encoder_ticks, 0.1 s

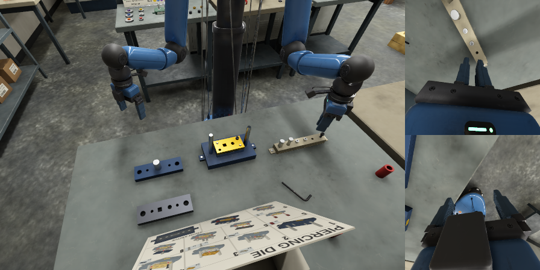R joints 30 8 111 0 -115 0, 428 -416 117, 6 -4 -100, -50 -87 0, 94. L joints 11 15 101 0 -114 56, 510 299 115, 4 0 -100, -92 40 -3, 18. Torso joints 767. Base. Camera 989 -113 645, -64 -3 -77, -2 100 -3
2389,2143,3307,2049,742,2046,94,2174,2218,3202,2051,747,2680,18,767,0,0,2048

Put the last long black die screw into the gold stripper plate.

2389,2143,3307,2049,742,2046,94,2208,2212,3194,2048,749,2879,18,767,0,0,2048
